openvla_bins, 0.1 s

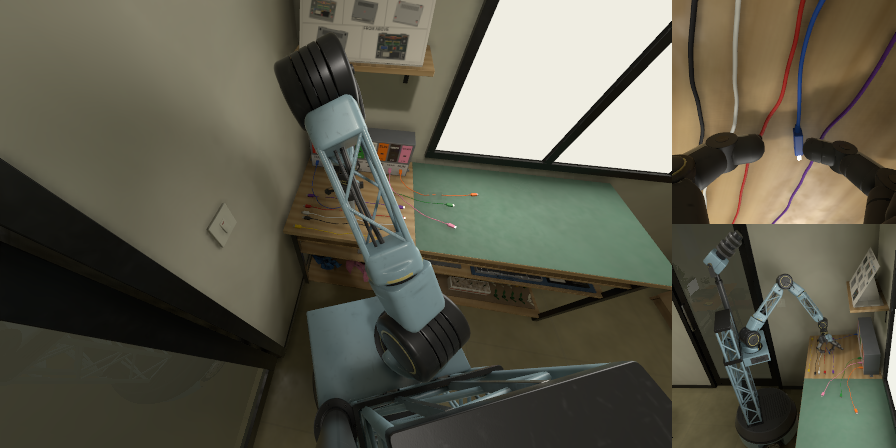R 69 -85 1072, 12 52 84, -13 -83 54, 35, tips 0 -31 158, 30 125 156, 0 28 160, -30 125 157. Base. Camera 1626, 0 -58 -82

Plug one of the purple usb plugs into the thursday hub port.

128 129 126 128 128 128 59 128 128 128 128 128 128 128 128 128 128 128 128 128 128 128
